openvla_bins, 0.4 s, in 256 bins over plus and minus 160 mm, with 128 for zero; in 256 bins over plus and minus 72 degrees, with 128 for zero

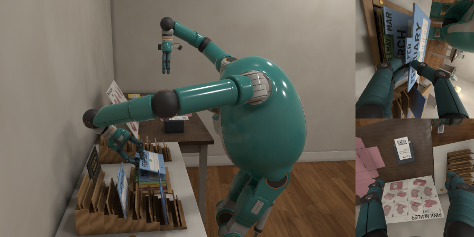R -59 -266 1650, -1 96 28, -3 28 -96, 126, tips 0 -75 146, 12 74 147, -12 74 147. L -139 149 1170, 71 63 32, 68 -72 -9, 0, tips 0 1 142, 12 -13 149, -12 -13 149. Base. Camera 576, 1 -96 -28

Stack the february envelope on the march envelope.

128 128 128 128 128 128 255 128 128 128 128 128 128 128 128 128 128 133 129 128 128 128 1 128 128 128 128 128 128 128 128 128 128 128 128
